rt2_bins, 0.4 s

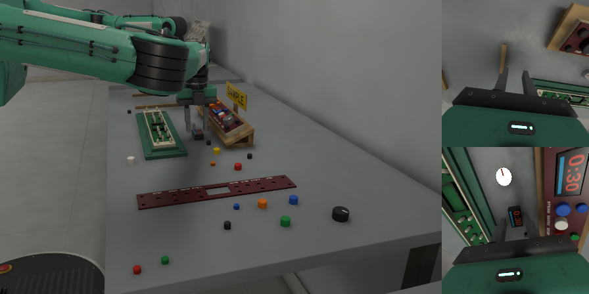R 590 -31 835, 0 0 -100, 100 -3 0, 40. L 588 300 887, 0 -1 -100, 0 -100 1, 31. Base. Camera 374 -1029 1179, 26 89 -37, 96 -28 0

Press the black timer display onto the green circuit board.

0 128 128 121 128 128 128 163 128 128 128 128 128 128 183 128 128 128
